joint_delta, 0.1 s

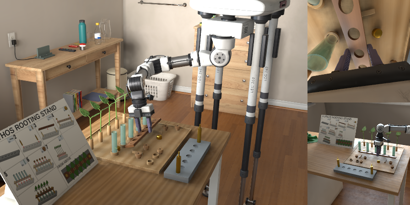R joints 73 78 -89 98 89 -89 15, 708 -162 50, -4 20 -98, -17 97 20, 44. Torso joints 657. Base. Camera 2021 689 775, -80 -49 -35, -53 85 2

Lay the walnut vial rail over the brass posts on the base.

R475530519517515483543490 B500500500
